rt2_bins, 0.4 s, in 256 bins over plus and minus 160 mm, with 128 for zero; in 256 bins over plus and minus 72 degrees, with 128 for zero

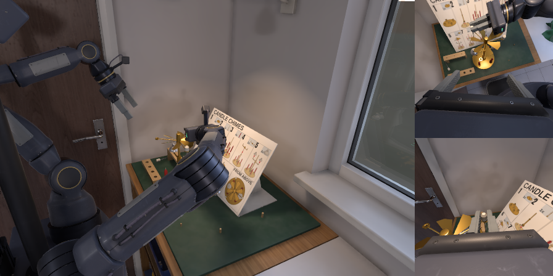R 524 243 268, 6 96 -27, 100 -7 0, 14. L 304 268 376, 49 -18 -85, -36 -93 0, 110. Base. Camera 133 -667 717, 40 80 -44, 90 -44 2

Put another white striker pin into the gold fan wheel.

0 128 129 128 129 128 128 193 128 128 128 128 128 128 0 128 128 128
